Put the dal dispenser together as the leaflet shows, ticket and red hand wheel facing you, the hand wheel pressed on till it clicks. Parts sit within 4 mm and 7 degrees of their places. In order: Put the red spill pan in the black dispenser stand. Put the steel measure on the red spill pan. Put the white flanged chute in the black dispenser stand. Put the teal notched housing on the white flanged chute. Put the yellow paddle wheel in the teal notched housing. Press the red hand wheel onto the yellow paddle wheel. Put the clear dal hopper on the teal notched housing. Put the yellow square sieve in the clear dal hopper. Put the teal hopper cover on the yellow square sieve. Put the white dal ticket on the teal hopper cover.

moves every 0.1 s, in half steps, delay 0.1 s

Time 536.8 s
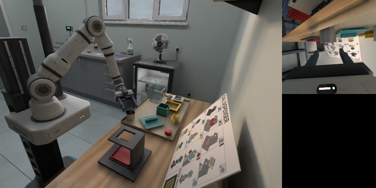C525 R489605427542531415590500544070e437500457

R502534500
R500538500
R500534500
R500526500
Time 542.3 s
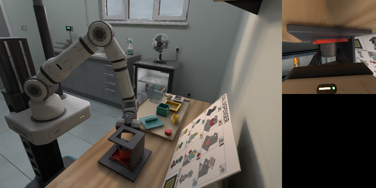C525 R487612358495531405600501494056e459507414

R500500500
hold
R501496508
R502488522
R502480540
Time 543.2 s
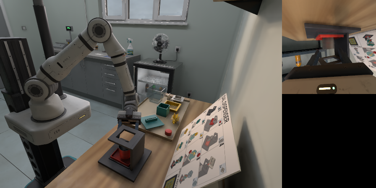C525 R488607370495531405600501495064e455503422

R517448597
R526448608502500498500
R538456611506500497500
R552466610513500493500
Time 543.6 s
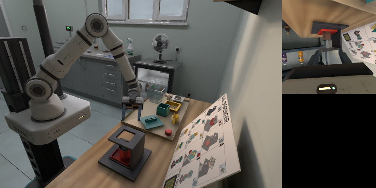C525 R492597390495531405600500495064e448498433

R566478608519498490500
R579492601532498485500
R590502595546498481500
R593508583557500476500
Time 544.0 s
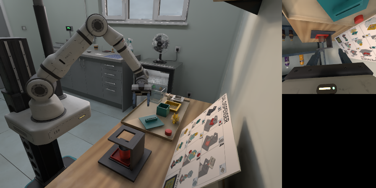C525 R506592414499546411600494495064e446499441

R589510570565502473500
R582508561571502474503
R576504557575504476500
R572502560575506480500
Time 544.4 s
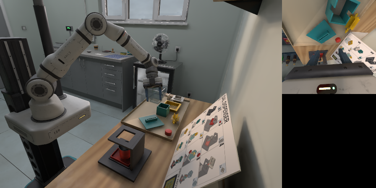C525 R526594432510584446597479486064e445496436

R571500568574508482500
R575502581574510484500
R584504594574510488500
R589510601569508492500
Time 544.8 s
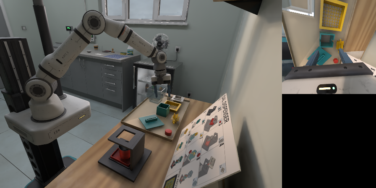C525 R539594446518598490593479470067e447497431

R589516605561508495500
R585522602551506496500
R585530602540504498500
R580534594532504500500
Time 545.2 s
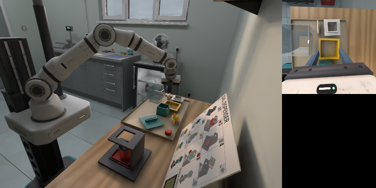C525 R558597469523592531590492458067e459510431

R573538583522502498500
R557534563514502498500
R541532543508502499500
R526522523
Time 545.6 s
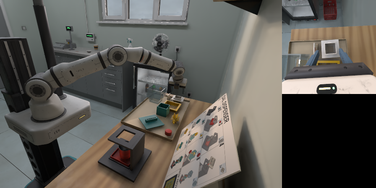C525 R573604487523586546590499456067e471534437

R511510509
hold
hold
hold
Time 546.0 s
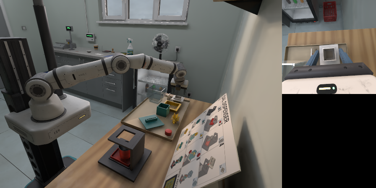C525 R576607490524585547589500455067e473543439

hold
R498518498
R496538498500500502500
R498544500
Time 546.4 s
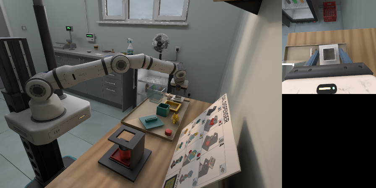C525 R576608490524585547589500455067e473543439

R500536500
R500520500
hold
hold
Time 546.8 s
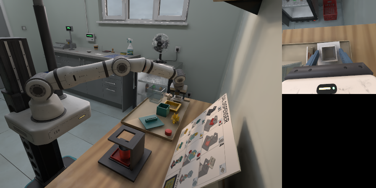C525 R576616490523585547589501455067e474547439

R498498500500500500460
R498498500500500500460
R500500500500500500460
R500500500500500500460
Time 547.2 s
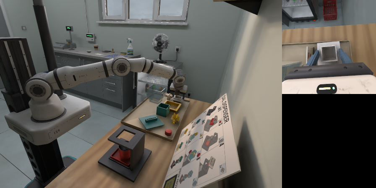C525 R576616490523585547589501455062e474546439

R500500500498500500460
R500500500500500500490
R500500500500500500490
R500500500500500500490
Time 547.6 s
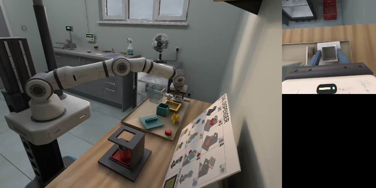C525 R576616490523585547589500455054e474546439

hold
hold
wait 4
R498482500
R496462498
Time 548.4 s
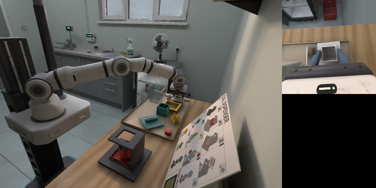C525 R576616490523585547589500455054e474546439

R490436485
R481422470
R464416444
R448422424
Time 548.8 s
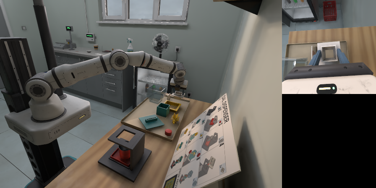C525 R573602485523585547589500455054e469529435

R438434408
R433448402
R431458398
R431464394
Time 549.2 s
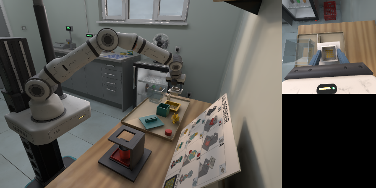C525 R561590468524585547589500455054e460510426

R429470393498500502500
R429474393
R429478393
R430482391500500500500
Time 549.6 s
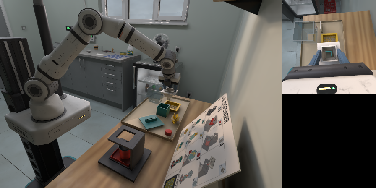C525 R546583445524585547589500455054e447494415

R428484391500502500500
R428486391
R430488391
R430492391
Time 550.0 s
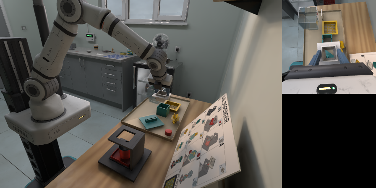C525 R530579422525585547589500454054e434485406

R428494391498500502500
R428496389
R430498389
R430502389
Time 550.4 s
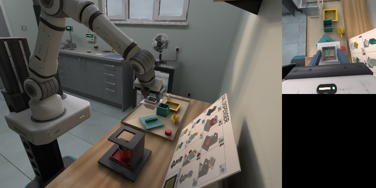C525 R514577399525585546589499453054e424480398

R430504389
R430508391
R435514400500502500500
R444518411
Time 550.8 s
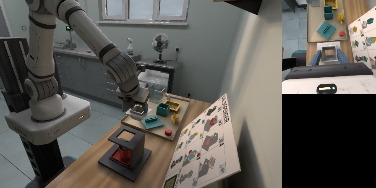C525 R499578375525585546589500453054e417479390

R459522435
R474524459
R488516481
hold
